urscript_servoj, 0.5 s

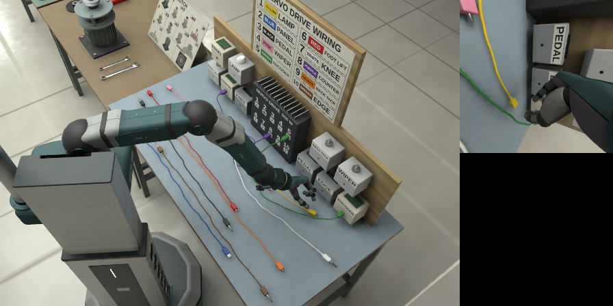R joints 90 71 80 -27 -63, 32 -708 868, -54 -49 -68, 71 -70 -5, 14, tips 15 26 124, 15 67 126, 7 43 74. Torso joints 766. Base. Camera -685 -372 2158, 59 -4 -80, -6 -100 0
servoj([1.5779, 1.2475, 1.4042, -0.4676, -1.1057])
rq_move(217)
set_thumb([0.015, 0.026, 0.124])
set_index([0.015, 0.067, 0.126])
set_middle([0.007, 0.043, 0.074])
set_torso([0.766])
set_base([0.000, 0.000, 0.0000])

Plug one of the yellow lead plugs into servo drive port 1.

servoj([1.5804, 1.2812, 1.3647, -0.4626, -1.1065])
rq_move(218)
set_base([0.000, 0.000, 0.0001])
